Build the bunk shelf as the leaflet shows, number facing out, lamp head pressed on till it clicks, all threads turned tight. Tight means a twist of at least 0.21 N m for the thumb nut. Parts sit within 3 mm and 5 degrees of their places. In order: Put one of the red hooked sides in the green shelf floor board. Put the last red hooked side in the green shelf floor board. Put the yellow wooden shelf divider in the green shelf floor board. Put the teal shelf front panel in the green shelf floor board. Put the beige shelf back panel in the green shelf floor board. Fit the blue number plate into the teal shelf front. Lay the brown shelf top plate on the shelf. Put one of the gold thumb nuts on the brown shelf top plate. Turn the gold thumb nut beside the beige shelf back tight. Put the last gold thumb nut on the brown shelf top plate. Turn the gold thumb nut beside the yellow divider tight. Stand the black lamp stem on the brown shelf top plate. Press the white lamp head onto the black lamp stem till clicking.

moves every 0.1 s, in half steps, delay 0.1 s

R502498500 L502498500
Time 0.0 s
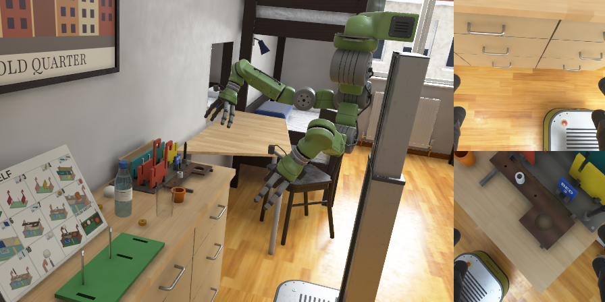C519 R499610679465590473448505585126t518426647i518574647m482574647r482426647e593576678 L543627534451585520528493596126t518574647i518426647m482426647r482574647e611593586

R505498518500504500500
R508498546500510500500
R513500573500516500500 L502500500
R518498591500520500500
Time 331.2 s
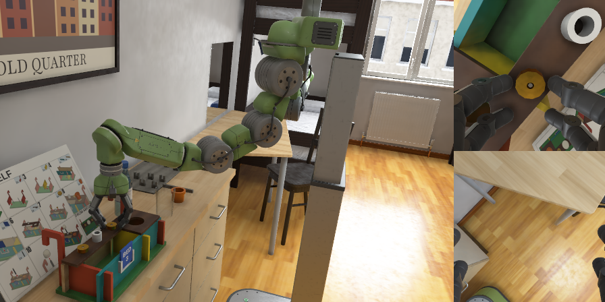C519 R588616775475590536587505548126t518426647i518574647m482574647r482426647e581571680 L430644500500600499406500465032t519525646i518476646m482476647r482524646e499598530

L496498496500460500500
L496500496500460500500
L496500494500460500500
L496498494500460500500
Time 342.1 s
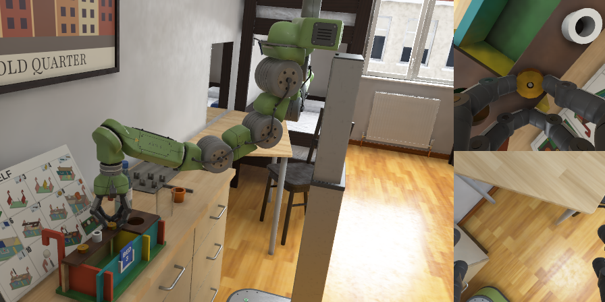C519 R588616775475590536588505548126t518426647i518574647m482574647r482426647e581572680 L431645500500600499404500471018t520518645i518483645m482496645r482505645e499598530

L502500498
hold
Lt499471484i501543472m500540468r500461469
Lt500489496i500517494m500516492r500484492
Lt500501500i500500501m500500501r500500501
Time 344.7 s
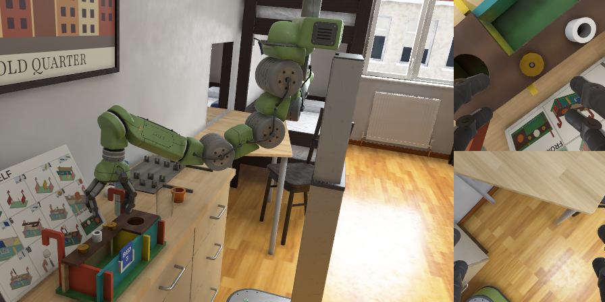C519 R587616775475590536588505548126t518426647i518574647m482574647r482426647e581571680 L428636503494599491421490439076t519546646i518454647m482454647r482546647e501597534

L496486510496464510500
L496484508495464512500
L496486510497464512500
L496484510497464512500
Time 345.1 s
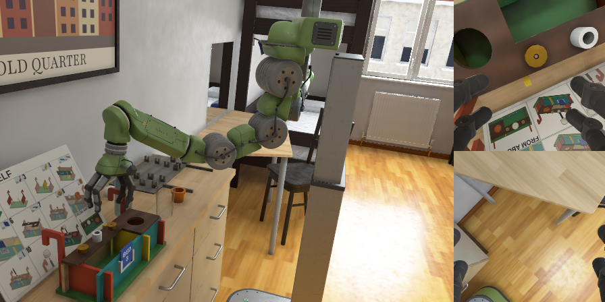C519 R588616775475590536588505548126t518426647i518574647m482574647r482426647e581571680 L427632505489598485441482421077t519546646i518453647m482454647r482547647e503597536

L498484508497464512500
L498484508497464514500
L498484510499464514500
L497484512499464516500
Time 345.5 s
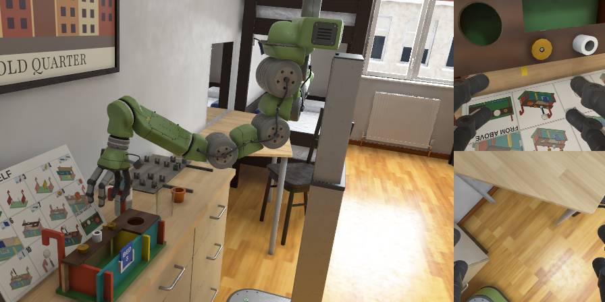C519 R588616775475590536588505548126t518426647i518574647m482574647r482426647e581571680 L426629507485597480467476409077t519546646i518453647m482454647r482547647e504597539

L496484510499466516500
L495484512501466516500
L497482512503466516500
L499484514503466516500
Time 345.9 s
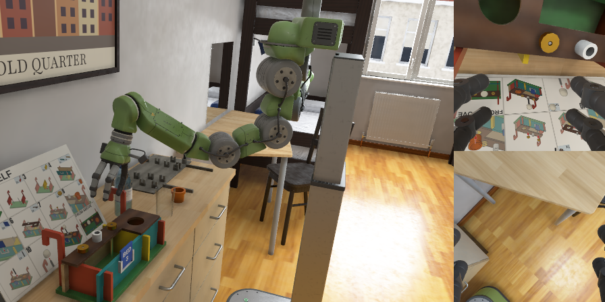C519 R588616775475590536588505548126t518426647i518574647m482574647r482426647e581571680 L425626509480595476491474404077t519546646i518453647m482454647r482547647e506598540

L497486516505466516500
L499488520505466516500
L499488522507466518500
L499492524509466518500
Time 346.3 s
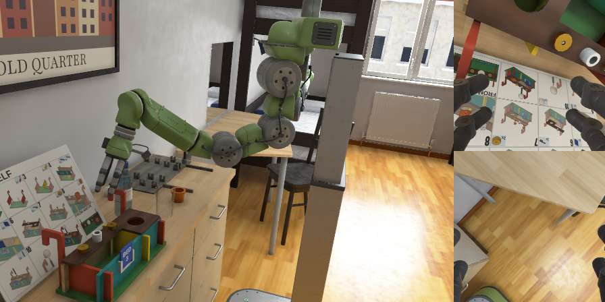C519 R588616775475590536588505548126t518426647i518574647m482574647r482426647e581571680 L424623513475593473519477404077t519546646i518453647m482454647r482547647e508598542

Re500498500 L499494526509468516500e508508510
L499494530511468517500
L501494532513468517500
L501496532513468517500
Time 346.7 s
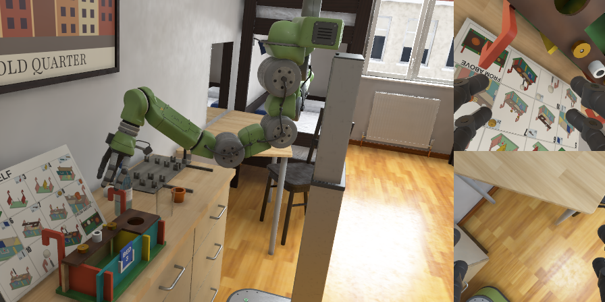C519 R588616775475590536587505548126t518426647i518574647m482574647r482426647e581571680 L423621520469591473547490412077t519546646i518453647m482454647r482547647e511599545

L501494532513468519500
L503494532515470519500
L505496532515470517500
L503496532517470517500
